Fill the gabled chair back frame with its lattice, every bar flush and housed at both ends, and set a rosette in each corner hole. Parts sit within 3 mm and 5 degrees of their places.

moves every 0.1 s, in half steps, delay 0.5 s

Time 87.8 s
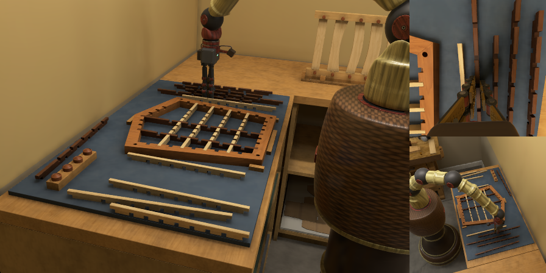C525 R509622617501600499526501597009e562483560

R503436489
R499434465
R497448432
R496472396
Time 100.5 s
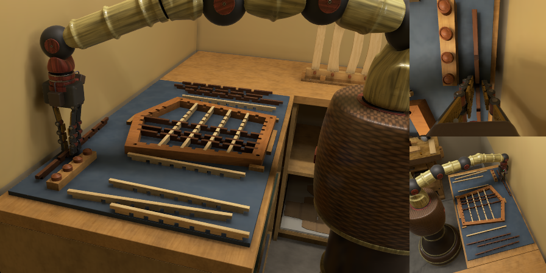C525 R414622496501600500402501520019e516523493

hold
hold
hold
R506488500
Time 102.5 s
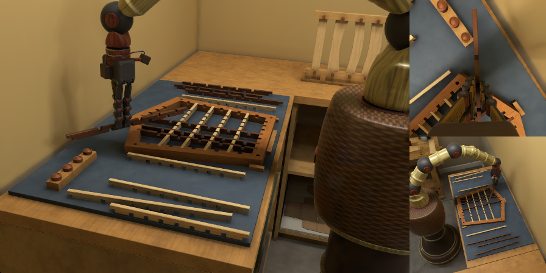C525 R452609515499600499445500584009e537475503

R598510551501558497500
R575520539501544497500
R545520523501528497500
R520512510
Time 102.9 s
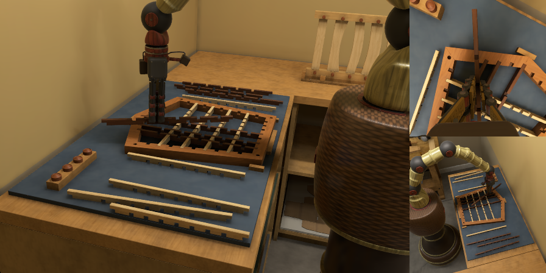C525 R476609526499600499492501600009e549464509

hold
R504498501500500500500
hold
hold
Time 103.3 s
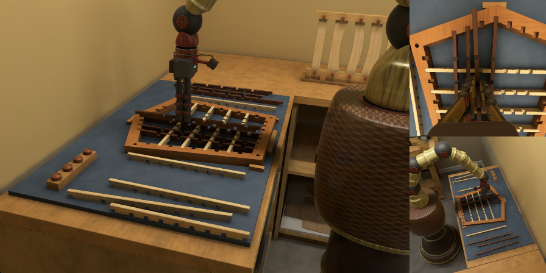C525 R492612534499600499525501597009e555461514

hold
hold
R500496500
R498496501
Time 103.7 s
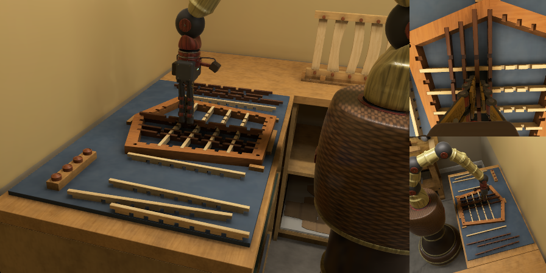C525 R493613535500600500526500597009e555461514

hold
hold
hold
R506502498488500502500
R506506498478502505500
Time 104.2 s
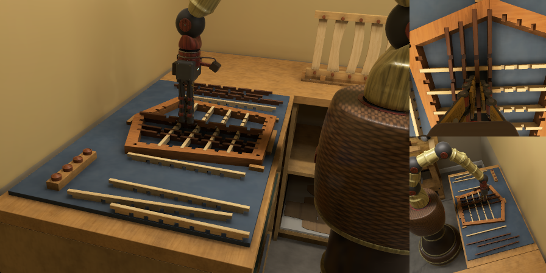C525 R492613535500600500526500597009e555461514

R504512501481502506500
R503512501
R500510500
R498502501
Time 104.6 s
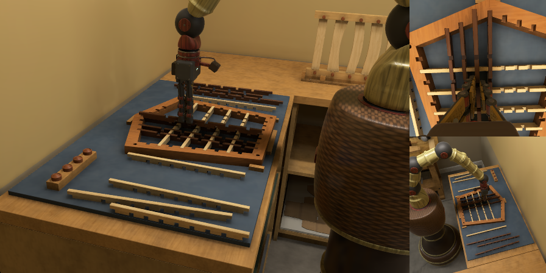C525 R492613534500600498526502597009e555462515

R496502501
R496500501
R498502501
R498504501
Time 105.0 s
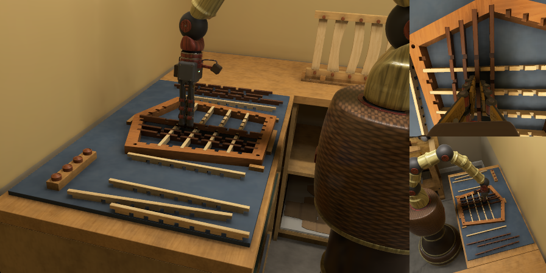C525 R492616535497599489527511596009e555464518

R498506501
R501504502
R503502501
R504502501
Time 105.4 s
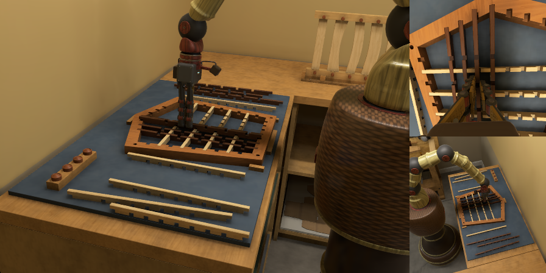C525 R492617534497599489527511596009e554465519

R506502500
R508502499
R509502501
R506502505
R504502507
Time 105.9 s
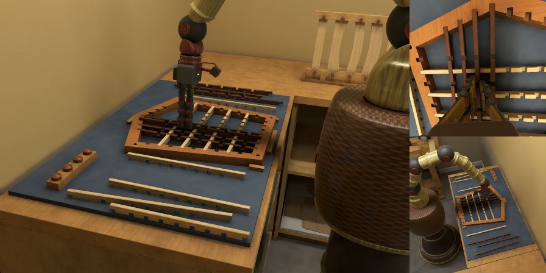C525 R492618535497599489527511596009e553465519

R504502507
R502502506502500499500
R502500506506500498500
R501500504511500496500
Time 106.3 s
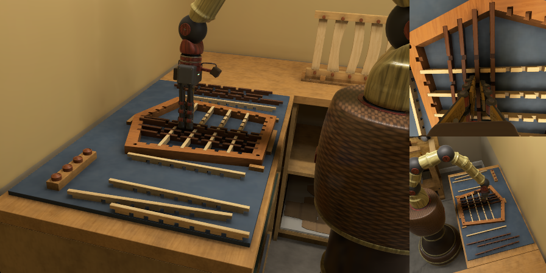C525 R492618535497599489527511596009e554465519

R503504501514500498500
R502506499514500498500
R502506499510500499500
hold
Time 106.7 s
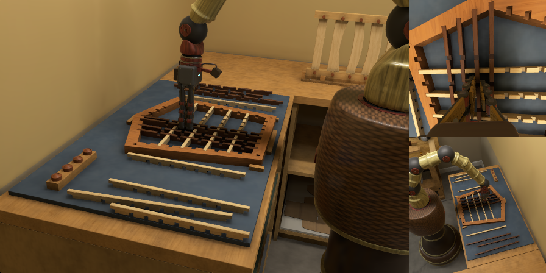C525 R492619535497599490526511596009e553466519

hold
Re482502508
hold
hold
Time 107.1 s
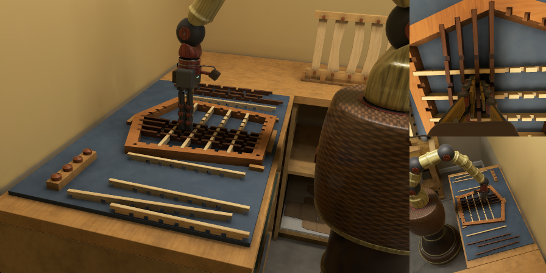C525 R492620535499600498527502596009e552466516

hold
R503496501
hold
hold
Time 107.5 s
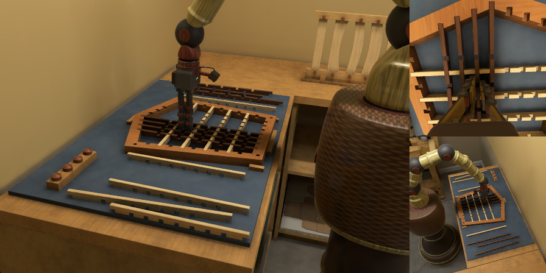C525 R492620535500600499527501596009e551465516

hold
R503496501500500500510
hold
hold
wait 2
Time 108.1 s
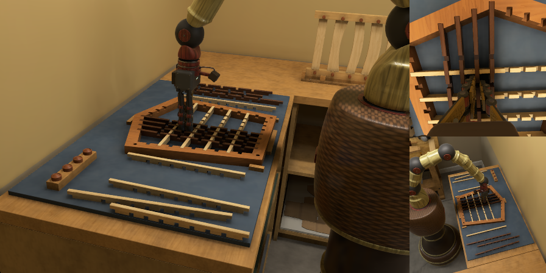C525 R492620535500600499527501596009e551465516

hold
R502494499
R503482501
R504466505500504500500
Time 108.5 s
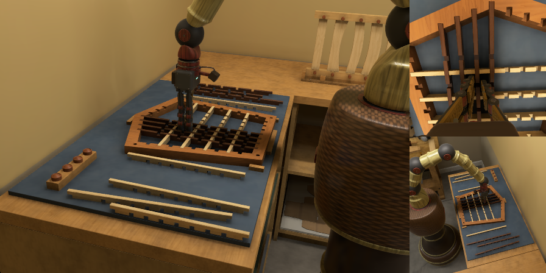C525 R492620535500600500527500596019e551465516

R506448513500512500500
R512444525500524500500
R518458543500540500500
R522478556500554500500
R526494563499564498500
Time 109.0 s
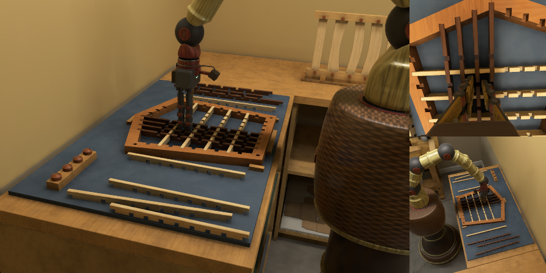C525 R492617535500600500528500596019e552463515

R525496566500566500500
R527498567500566500500
R527496567500566500500
R529496566500566500500
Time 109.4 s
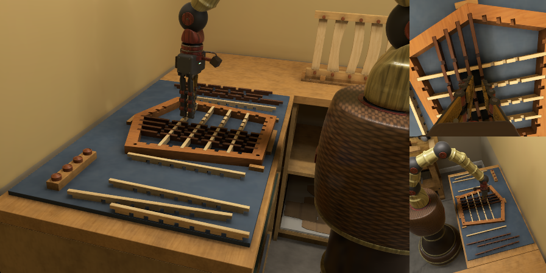C525 R495610542500600500551500586019e557459518

R527496565502566499500
R527498565502566499500
R527498565502566499500
R529498564500566500500
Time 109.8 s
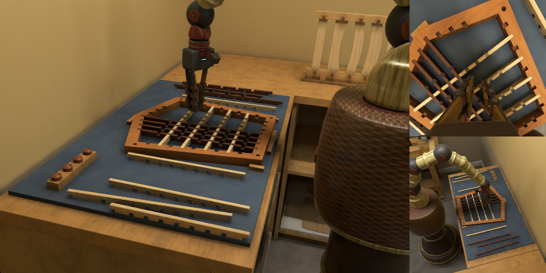C525 R500610556500600499584501554019e560459525

R529498564500566500500
R527496565500566500500
R526496563502566499500
R526496563502566499500
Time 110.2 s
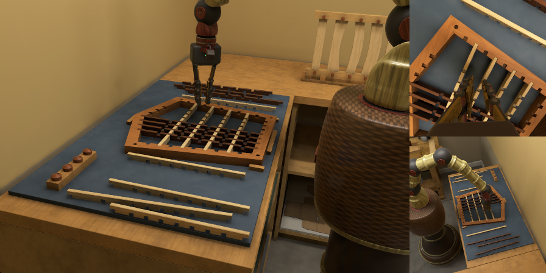C525 R505609569500600500599500511019e563460532

R526498563502566499500
R527496565500566500500
R527496565500566500500
R527496565502568499500
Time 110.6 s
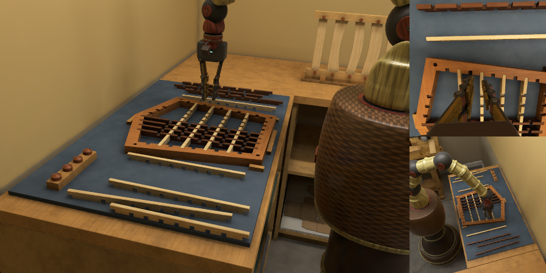C525 R511609582500600499594500465019e566461539

R528498560501566497500
R526496561502566499500
R526498563502566499500
R524496564502566499500
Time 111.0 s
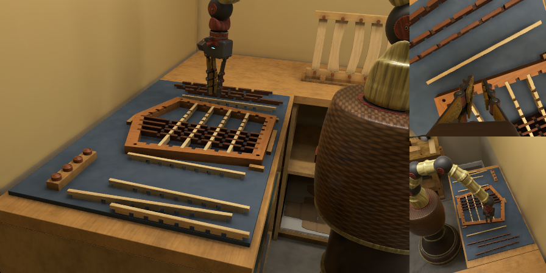C525 R516609596500600499568500426019e569463546

R526498561500566500500
R525500559500564500500
R523502552502554499500
R516502537502538499500
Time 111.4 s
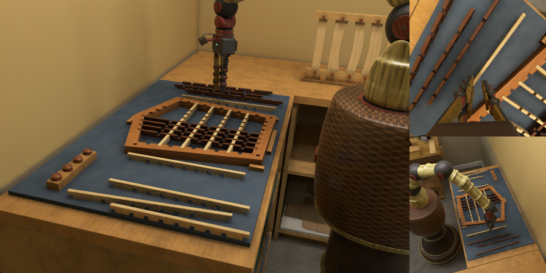C525 R521610609500600500527500404019e571466552

R509500520502524499500
hold
R502496499
hold
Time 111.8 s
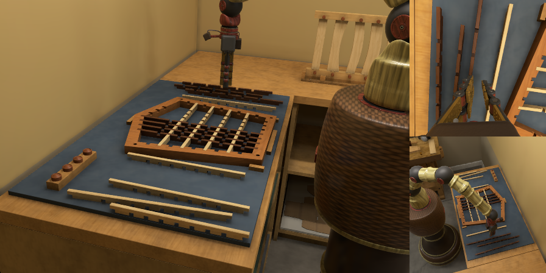C525 R526610621501600499484499401019e574470559

hold
hold
hold
R501496496
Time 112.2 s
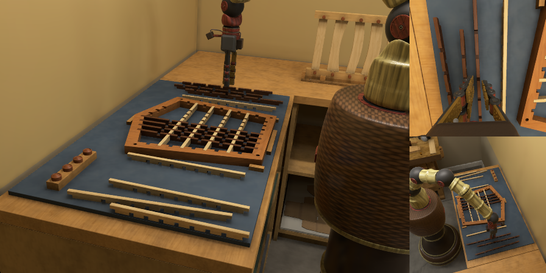C525 R527611624501600499473500404019e574471561

R502496493
hold
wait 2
R501508497
R501518497501500502500
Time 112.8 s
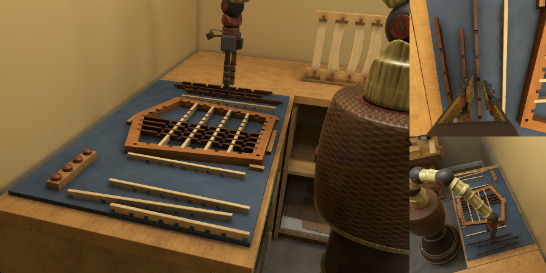C525 R527611623501600499474500404019e574471561

R501526497
R502526499503498501500
R501526497
R501524497
R499520498
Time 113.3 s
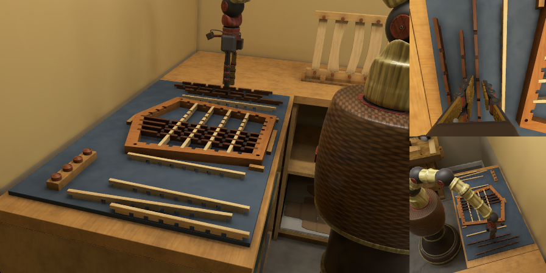C525 R527612623501600499474500404019e573472561

R501520497
R501512497
hold
hold
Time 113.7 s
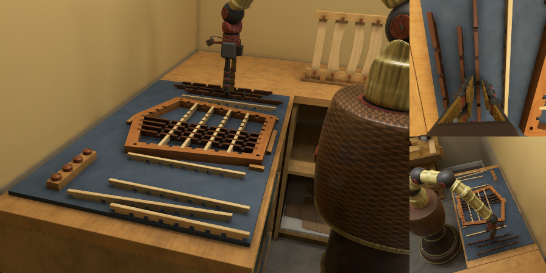C525 R527618623500600500475500403019e572476563

hold
hold
R501496497500500500481
hold
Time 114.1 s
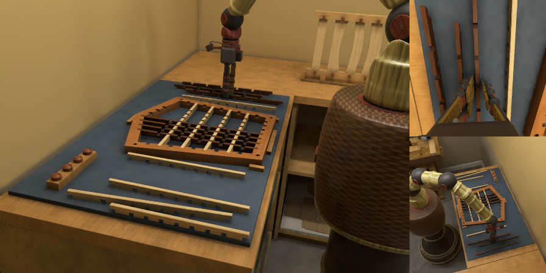C525 R527622623500600500475500403019e572478563

hold
hold
hold
hold
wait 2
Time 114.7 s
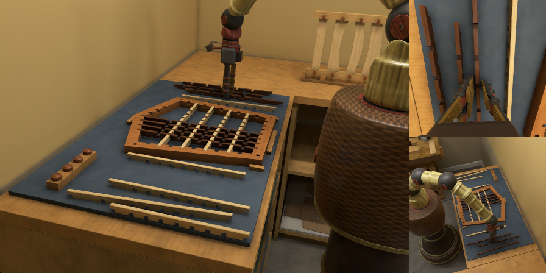C525 R527622623500600500475500403018e572478563

hold
hold
R501490497
R501478497
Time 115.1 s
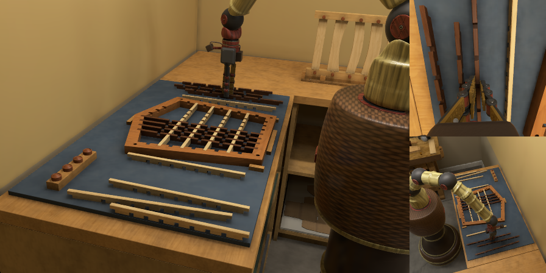C525 R527622623500600500475500403009e572478563

R501458497
R500436494500496500500
R499432484500484500500
R495446470500468500500
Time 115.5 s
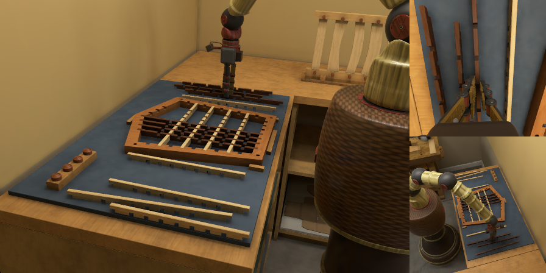C525 R527622623500600500475500403009e572478563

R494470456500452500500
R491486446500438500500
R489496438499430498500
R488498437497428499500
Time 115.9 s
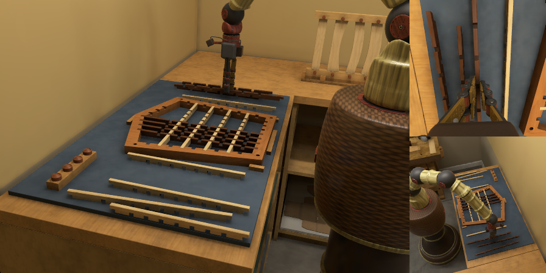C525 R527614623500600501476501403009e574471560

R488496437498428501500
R491494438498430501500
R492496435500430500500
R491496438500428500500
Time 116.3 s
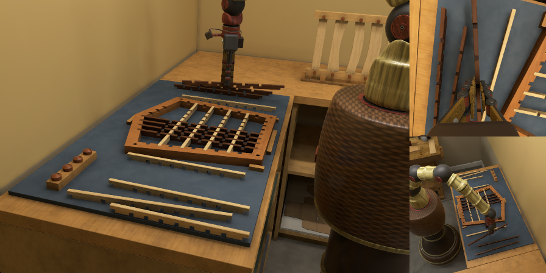C525 R525608614499600501512501401009e574465554

R489496438500428500500
R489496438500430500500
R490498436500430500500
R490496436500428500500
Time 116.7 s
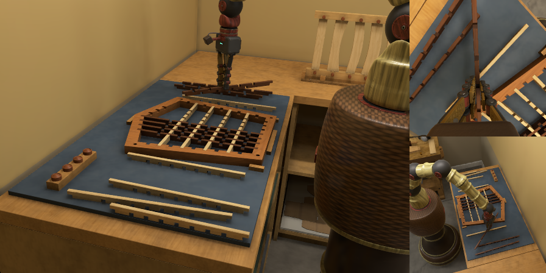C525 R523608602500600500558500419009e572462547

R488496437497428499500
R489496438497428499500
R489496438500430500500
R491496438500430500500
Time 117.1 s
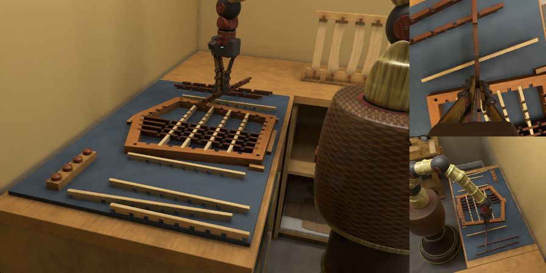C525 R520609589500600500590501457009e571459541

R491496438500430500500
R491498438498428501500
R491496438498428501500
R489496438500428500500
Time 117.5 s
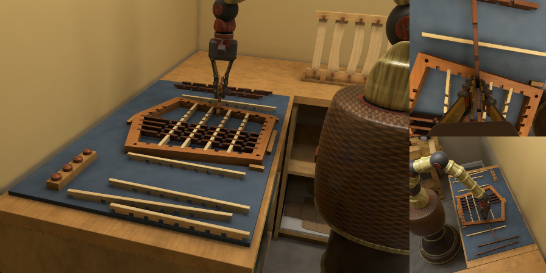C525 R518609577500600500600500506009e570457535

R491498438500430500500
R491500438500430500500
R491504444498434501500
R493514452498444501500
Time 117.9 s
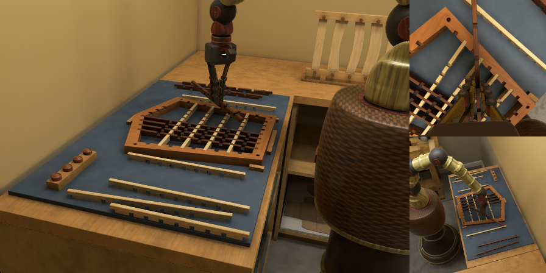C525 R516609565500600500585500553009e568455529

R495518466498460501500
R498516482500478500500
R500508494
hold
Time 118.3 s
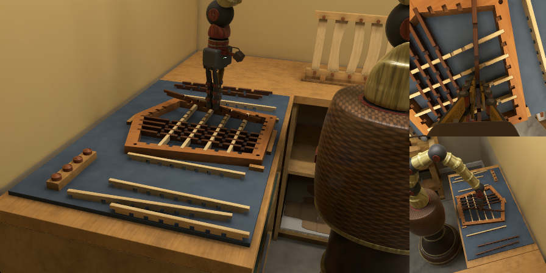C525 R513609553500600500549499587009e567454522

R503498501
hold
hold
hold
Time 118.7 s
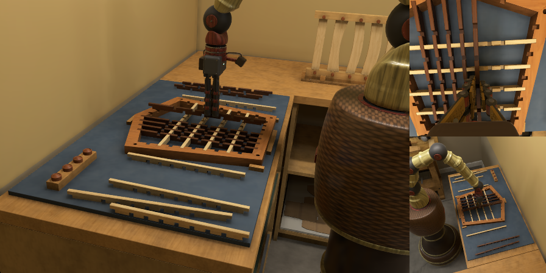C525 R512613546501600500526500597009e564456521

hold
R503496503
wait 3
R502504499487500504500
R504510499477500507500
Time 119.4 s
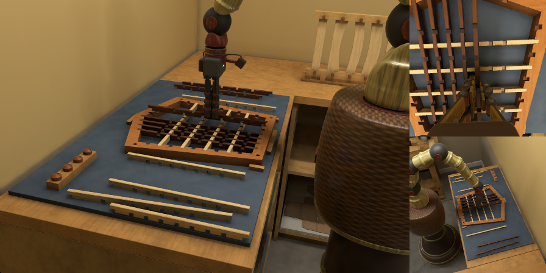C525 R512613547501600500526500596009e564456521

R505514503481502506500
R503512503
R500508500498500501500
R497502499
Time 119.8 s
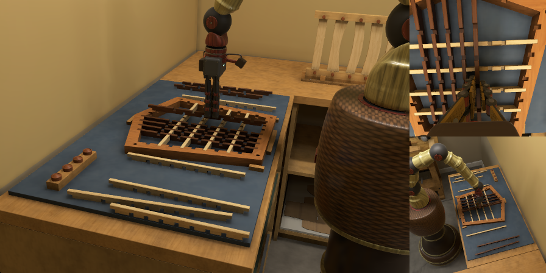C525 R512613547500600498526502596009e564456522

R496502499
R496504499
R498504501
R501506502
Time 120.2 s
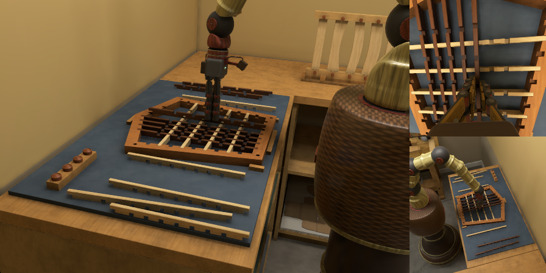C525 R512616547498599489527511596009e564459526

R501506502
R502504499
R504502499
R506502498
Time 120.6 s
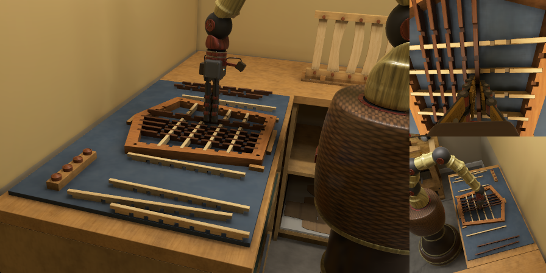C525 R511617547498599489527512596009e563460527

R508502498
R510502499
R509502501
R506502505
R504502505
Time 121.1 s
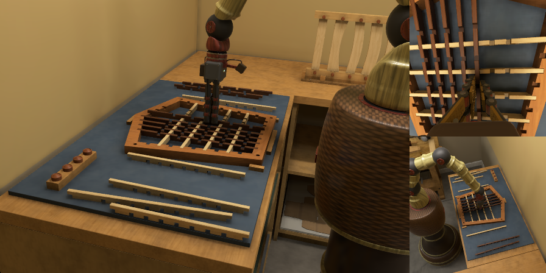C525 R512618547497599489527511596009e563461527

R504500505
R504498505504500499500
R502500506508500499500
R503502503512500498500
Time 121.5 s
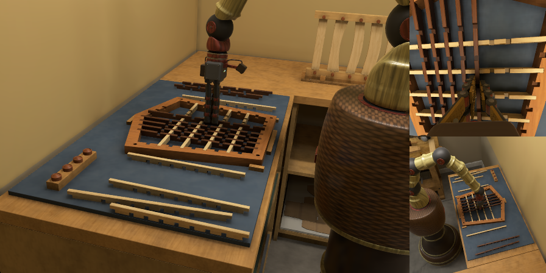C525 R512618547498599488527512596009e563461527

R503504501514500498500
R501506502511500496500
R500506500510500497500
hold
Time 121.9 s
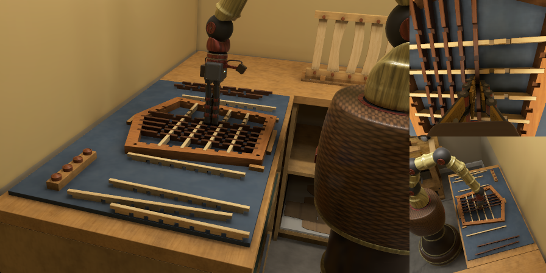C525 R512619547498599490527511596009e562461527

hold
hold
R503496501
hold
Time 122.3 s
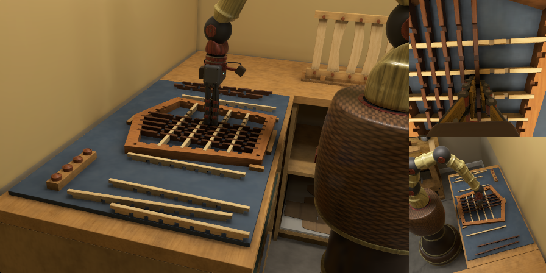C525 R512620547500600497527503596009e560461524

hold
hold
hold
hold
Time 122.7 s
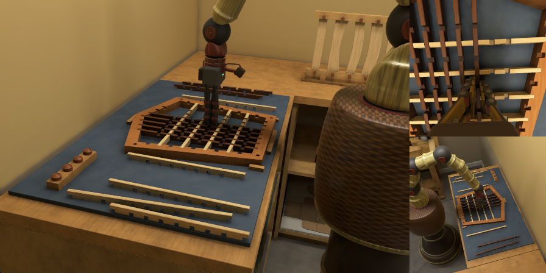C525 R512620547500600499527501596009e560461523

hold
hold
R502496499500500500510
hold
hold
R503498501
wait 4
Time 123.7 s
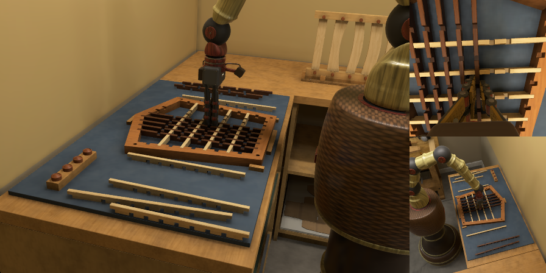C525 R512620547501600499527501596009e560461523

R502494499
R503484501
R501470504501502502500
R502452512501510502500
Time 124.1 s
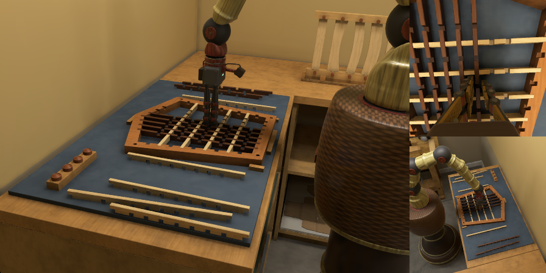C525 R512620547500600499527501596019e560461523

R502444520500520500500
R504456539499538498500
R504478553499552498500
R504492564500562500500
R502496566500566500500
